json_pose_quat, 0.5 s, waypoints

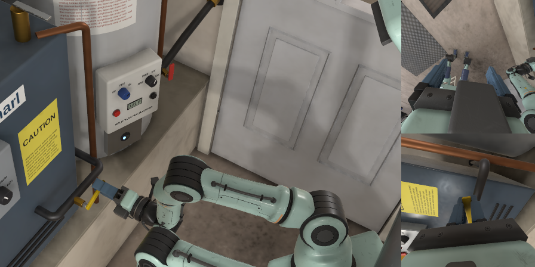R 378 -548 724, 71 -71 0, -26 -26 -93, 18. L 357 -63 961, 0 0 -100, 0 -100 0, 94. Camera 529 398 2040, -28 -61 -74, -95 29 12
{"right": {"position": [0.378, -0.548, 0.724], "rotation": [0.144, -0.389, 0.591, -0.692], "gripper": 0.018}, "left": {"position": [0.357, -0.063, 0.961], "rotation": [0.000, 1.000, 0.000, 0.000], "gripper": 0.094}}

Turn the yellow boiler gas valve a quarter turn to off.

{"right": {"position": [0.378, -0.551, 0.695], "rotation": [0.299, -0.243, 0.664, -0.641], "gripper": 0.000}, "left": {"position": [0.358, -0.064, 0.961]}}
